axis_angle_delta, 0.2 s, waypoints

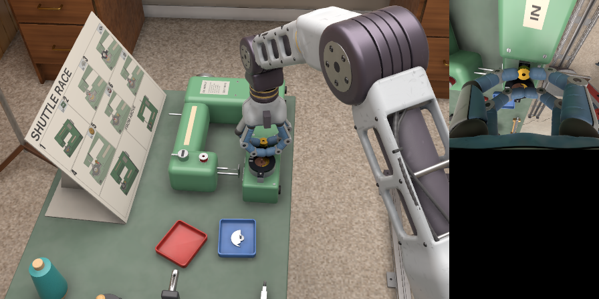R 599 -524 90, -3 14 -99, -98 -20 0, 13, tips 18 -15 130, 18 15 130, -18 6 131, -18 -6 131. Base. Camera 550 275 999, 11 -65 -75, -99 -12 -4

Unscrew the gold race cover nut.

position: -0.8 -0.4 0.0; rotation: 0.00 0.00 1.00 28.0; gripper: 0.0; thumb: 0.0 0.9 -0.4; index: 0.0 -1.2 -0.6; middle: 0.0 -1.3 -0.8; ring: 0.0 1.3 -0.8
base: 0.0 0.0 0.0
